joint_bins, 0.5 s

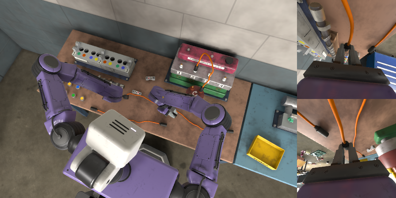R joints 92 1 55 87 62 101 -26, 413 -56 85, -3 -48 -88, 98 -17 6, 17. L joints 107 51 28 125 26 91 -27, 366 361 80, 13 54 -83, -98 -3 -18, 17. Torso joints 832. Base. Camera 102 -110 1206, 28 19 -94, 43 -90 -5

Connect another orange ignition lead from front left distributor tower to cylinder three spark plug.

159 214 147 199 124 95 139 1 136 145 163 156 141 131 180 0 128 128 128 128
